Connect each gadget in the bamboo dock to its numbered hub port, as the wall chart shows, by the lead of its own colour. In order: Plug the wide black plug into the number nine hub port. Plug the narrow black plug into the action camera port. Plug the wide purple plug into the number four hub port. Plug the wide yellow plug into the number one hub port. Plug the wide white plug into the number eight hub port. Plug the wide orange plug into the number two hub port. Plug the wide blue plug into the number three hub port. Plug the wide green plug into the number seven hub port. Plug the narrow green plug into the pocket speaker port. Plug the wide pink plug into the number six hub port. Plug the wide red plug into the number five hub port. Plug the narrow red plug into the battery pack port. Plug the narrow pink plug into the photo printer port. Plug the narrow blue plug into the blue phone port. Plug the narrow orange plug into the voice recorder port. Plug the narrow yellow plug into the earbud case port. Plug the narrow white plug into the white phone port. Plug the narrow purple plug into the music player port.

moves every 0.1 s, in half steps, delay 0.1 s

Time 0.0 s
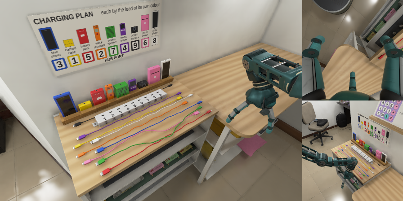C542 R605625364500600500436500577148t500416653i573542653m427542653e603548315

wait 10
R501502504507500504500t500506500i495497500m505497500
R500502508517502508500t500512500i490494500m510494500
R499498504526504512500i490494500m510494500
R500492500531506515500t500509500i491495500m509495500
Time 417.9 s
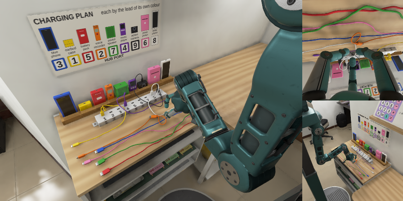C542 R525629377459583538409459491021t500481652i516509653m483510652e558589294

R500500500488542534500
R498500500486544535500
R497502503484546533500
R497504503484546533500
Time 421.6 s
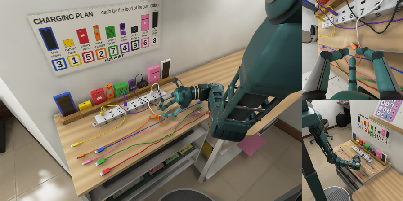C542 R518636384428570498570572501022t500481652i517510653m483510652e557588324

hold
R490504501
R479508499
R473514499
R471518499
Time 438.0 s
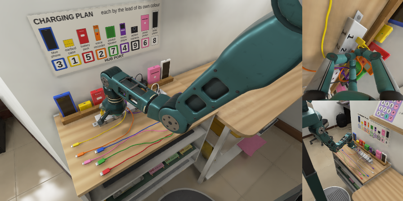C542 R457636383463579549457439566003t500500644i512507652m487508652e523582327

hold
R502506500
R501510498
R501516498
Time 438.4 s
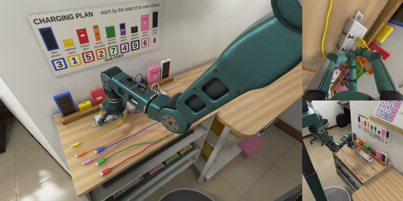C542 R457636383463579549457439566004t500501644i512507652m487508652e524582327

R501518498
R501520498500500498500
R501520498
Rm532481475
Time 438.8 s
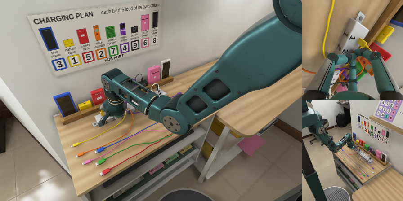C542 R458638383463578550457438566005t500503643i512507652m487508652e524582327

R500518498
R500518498
hold
R500516500
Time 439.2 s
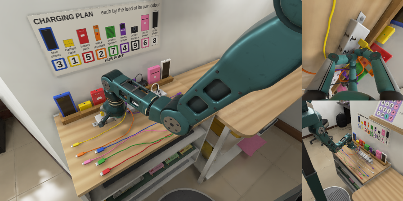C542 R458638383463578550457438566006t500504642i512507652m487508652e524582326

hold
hold
hold
R502514501m533481474
R502514500
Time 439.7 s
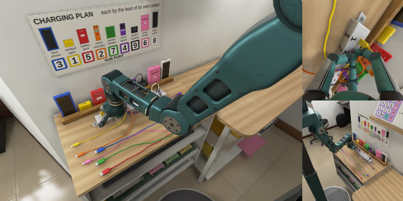C542 R458638383463578550457438566006t500505642i512507652m487508652e524582326

R500514498i466481473
hold
R498514499
hold
hold
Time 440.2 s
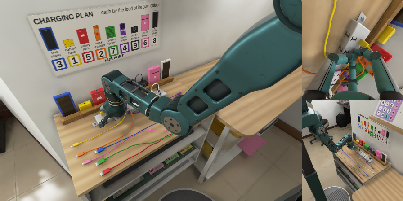C542 R458639382463578550457438566006t500505642i512507652m487508652e524582326

R496514499
R496514501
R497514503
R497514505
R499514504
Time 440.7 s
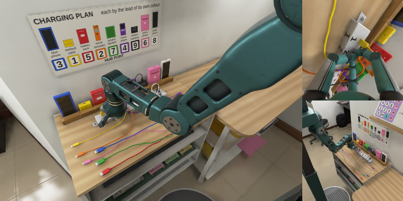C542 R458639383463578550457438566006t500504642i512507652m487508652e524582327

hold
R502512501
R502512500t500506496
hold
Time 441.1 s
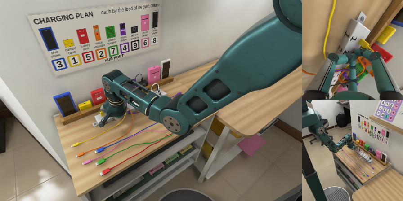C542 R458639383462579549457438566006t500505642i512507652m487508652e524582327

hold
R500512498
R499514496
R499514496
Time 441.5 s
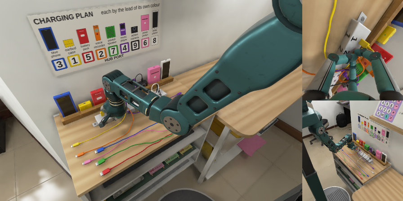C542 R458639383463579549457438566006t500505642i512507652m487508652e524582326

R497514497
hold
R496512499
hold
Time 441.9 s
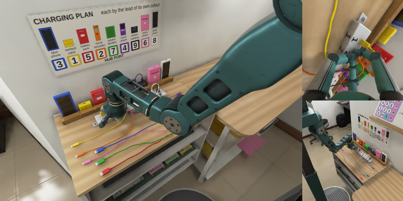C542 R458639382463578550457438566006t500505642i512507652m487508652e524582326

R496512499
hold
hold
R496512501
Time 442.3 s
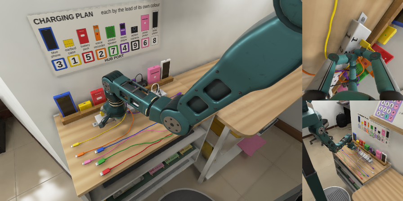C542 R458639382463578550457438566006t500505642i512507652m487508652e524582326

R497514503
hold
Rt500506496
R498508500
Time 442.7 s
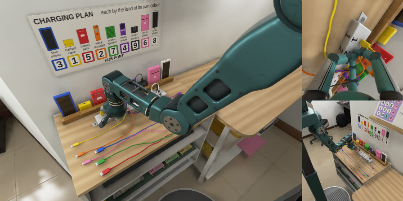C542 R458639383463578550457438566006t500505642i512507652m487508652e524582327

R498504500
R497500503
R497498503
hold
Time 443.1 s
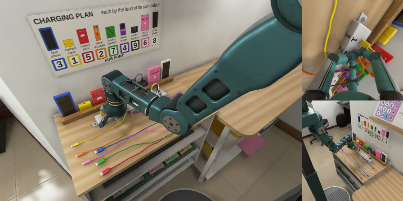C542 R458639383463579549456439566006t500504643i512507652m487508652e524582327

Rt500507495
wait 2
Rt500504497i469482476m531482477
Rt500494503i481489488m519489489
Rt500481508i498499498m503498498
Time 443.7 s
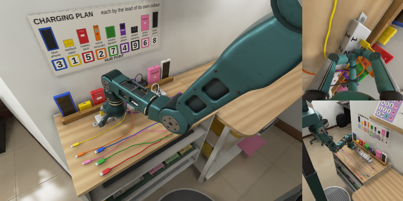C542 R458639383463579549456439566006t500504643i512507652m487508652e524582327

R498500500t500477509i504502500m497502500
Rt500481507i505503500m497502500
hold
Rt500489504
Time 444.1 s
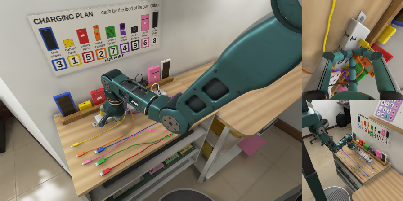C542 R457638383463579549457439566014t500489649i515508652m484509652e524582327

Rt500488505i503502500
Rt500487505
Rt500486506
R506500492t500485506i502501501
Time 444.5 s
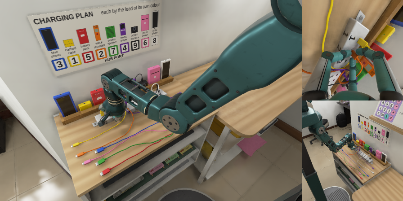C542 R457638383463579549457438566017t500487649i516509652m483510652e524582327

R512488482t500484506
R520470472t500485505
R526452464i499500500
R527444462495506505500t500501500i498499500
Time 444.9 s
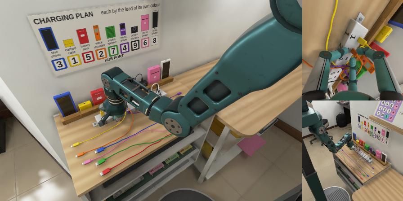C542 R459634380463579549456439566028t500474655i518510652m483510652e526583325

R527448462487516516500t500508497
R521460468478526520500t500510497
R513478472471532522500m501500500
R509490471464536522500
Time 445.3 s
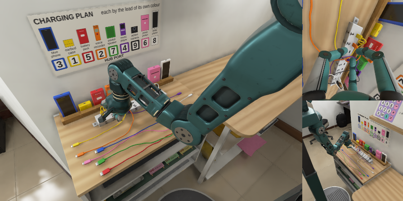C542 R465623372461580546470442576024t500478653i516510652m483510652e532586321

R507496469459536519500
R505498470456534515500
R504502468455532511500
R504504468455530509500
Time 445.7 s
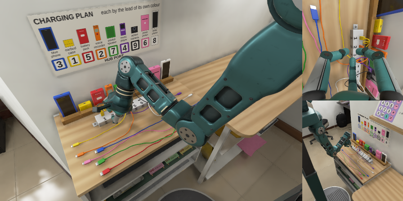C542 R466622365460586532500465594021t500481653i516509652m484509652e536587321

R502508468453530508500
R500510469453530508500
R500512469452528506500
R499514471452528506500
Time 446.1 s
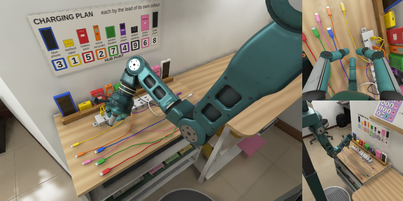C542 R467624357460591510524500597021t500481653i516509652m484509652e538587322

R499516471452530506500
R497518472454530506500
R495520474454530506500
R495522479454530508500
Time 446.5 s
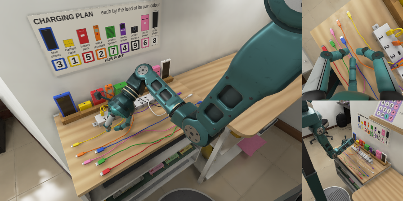C542 R466627350455588487544535583021t500481653i516509652m484509652e540588321

R493526479454530508500
R494526483460528504500
R493522487466524505500
R494518491474518505500
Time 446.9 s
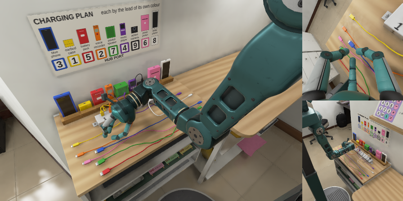C542 R464632345447579469557561555021t500481653i516509652m484509652e543588319

R494514493480512503500
R497508497488508501500
hold
R500502498
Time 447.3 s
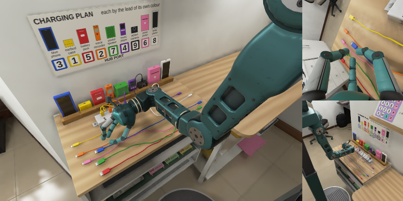C542 R463635344441572463561569538021t500481653i516509652m484509652e543588319

hold
R500500500
hold
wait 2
R492506494
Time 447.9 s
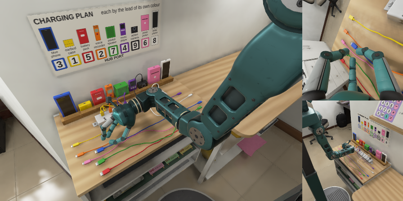C542 R463635344441572463561569538021t500481653i516509652m484509652e543588319

R484512487
R478518485
R473522484
R476524486
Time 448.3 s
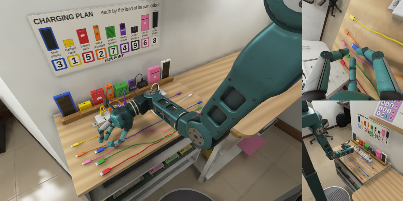C542 R460637341442572463561569538021t500481653i516509652m484509652e542588319

R481522488
R487520491
R494516493
R499510496
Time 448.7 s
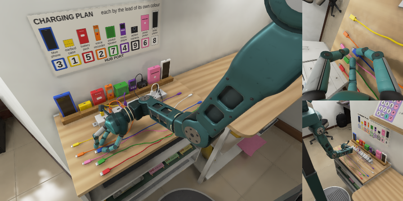C542 R456642339442572463561569538021t500481653i516509652m484509652e540587321

R503506495
R503504495
R503504495
R503504495500498500500
